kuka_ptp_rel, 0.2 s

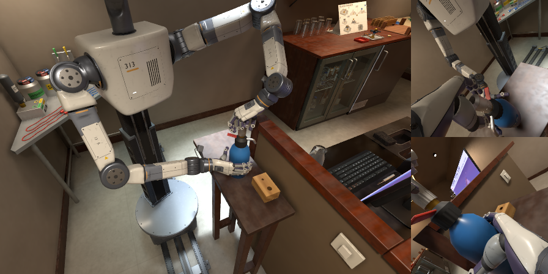R joints 26 7 -83 74 -94 -24 -147, 420 231 108, 0 100 -9, 100 0 0, 96, tips 15 -25 116, 21 117 118, 4 117 119, -13 117 115, -28 114 95. L joints -59 133 36 103 -32 64 69, 422 227 276, 0 0 -100, 66 75 0, 51, tips 15 -14 124, 23 -79 125, 6 -80 125, -10 -40 64, -21 -39 59. Torso joints 844. Base. Camera 812 -323 820, -56 50 -66, 68 73 -3

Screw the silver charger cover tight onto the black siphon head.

R: SET_thumb({thumb_x 0.8, thumb_y 1.2, thumb_z 0.1})
L: PTP_REL {A1 0.03, A2 -0.01, A3 -0.01, A4 0.05, A5 -0.01, A6 -0.03, A7 0.03}
L: GRIP(51.0)
L: SET_ring({ring_x 0.1, ring_y -0.2, ring_z 1.2})
